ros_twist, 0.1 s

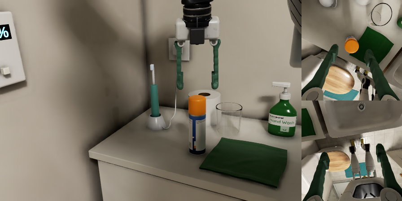R 429 61 391, 0 0 -100, 0 -100 0, 124. L 516 566 210, 16 6 -98, 34 -94 0, 72. Camera -144 325 408, 82 47 -33, 48 -87 -6

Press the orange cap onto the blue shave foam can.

right_twist: {linear: {x: 0.000, y: 0.000, z: 0.000}, angular: {x: 0.00, y: 0.00, z: 0.00}}
right_gripper: {position: 0.124}
left_twist: {linear: {x: -0.007, y: -0.012, z: 0.108}, angular: {x: 0.00, y: 0.00, z: 0.00}}
left_gripper: {position: 0.091}
